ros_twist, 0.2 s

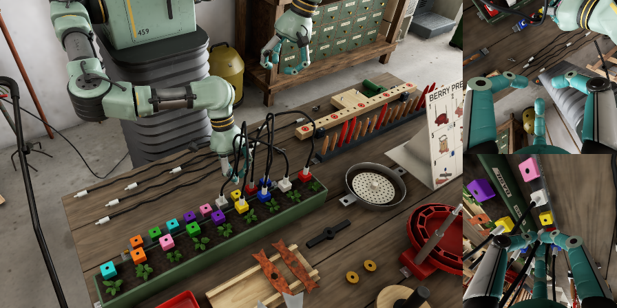R 578 10 116, 32 5 -95, -62 77 -17, 7, tips 0 -13 144, 9 5 144, -10 6 144. L 484 187 345, -10 -30 -95, 8 -95 29, 42, tips 0 29 132, 25 -14 133, -25 -14 133. Base. Camera 1109 -311 802, -62 36 -70, 50 86 0

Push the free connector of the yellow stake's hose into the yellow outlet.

right_twist: {linear: {x: 0.004, y: 0.000, z: -0.055}, angular: {x: 0.00, y: 0.00, z: 0.00}}
right_gripper: {position: 0.024}
right_thumb: {thumb_x: 0.000, thumb_y: 0.000, thumb_z: 0.000}
right_index: {index_x: -0.002, index_y: -0.007, index_z: -0.005}
right_middle: {middle_x: 0.007, middle_y: 0.009, middle_z: 0.000}
left_twist: {linear: {x: -0.046, y: 0.064, z: -0.011}, angular: {x: 0.14, y: -0.18, z: -0.63}}
left_gripper: {position: 0.042}
left_thumb: {thumb_x: 0.000, thumb_y: 0.000, thumb_z: 0.000}
left_index: {index_x: 0.000, index_y: 0.000, index_z: 0.000}
left_middle: {middle_x: 0.000, middle_y: 0.000, middle_z: 0.000}
cmd_vel: {linear: {x: 0.000, y: 0.000}, angular: {z: 0.00}}
